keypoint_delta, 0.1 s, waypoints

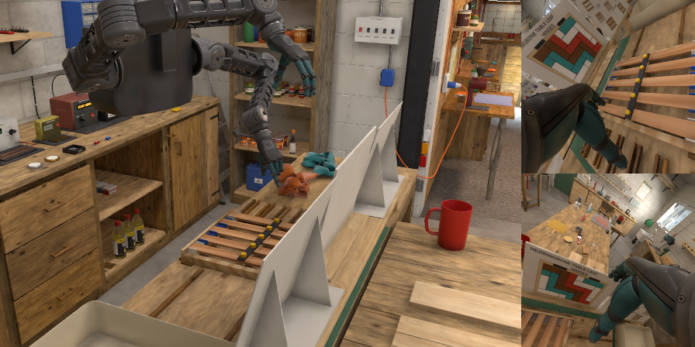R 91 276 1365, 0 100 0, 78 0 -63, 96, tips 15 -12 123, 21 106 124, 4 106 125, -13 107 122. L 47 669 1715, 13 99 6, -43 0 90, 72, tips 15 12 123, 15 -106 124, 6 -44 75, -10 -40 66. Base. Camera 866, 1 35 93, 100 -2 0

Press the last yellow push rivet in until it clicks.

R500500500500501499500501499 L496488513502499497498500505t501500500i500501500m500500499r500500500 B500499500
